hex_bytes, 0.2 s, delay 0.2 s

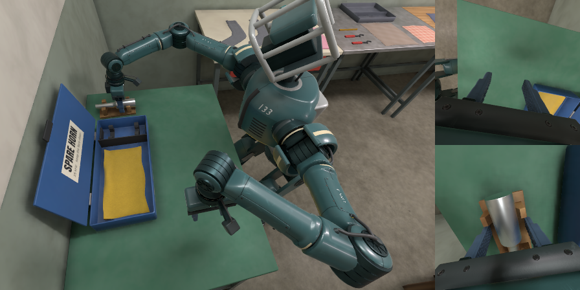R -362 740 754, -6 100 -2, 26 0 -97, 64. L 29 572 211, 1 100 -1, -97 1 -24, 60. Base. Camera 1573, 7 80 60, 100 -9 0

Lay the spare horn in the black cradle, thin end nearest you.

7FF80080080481B801C8480080080080080080074C800800800
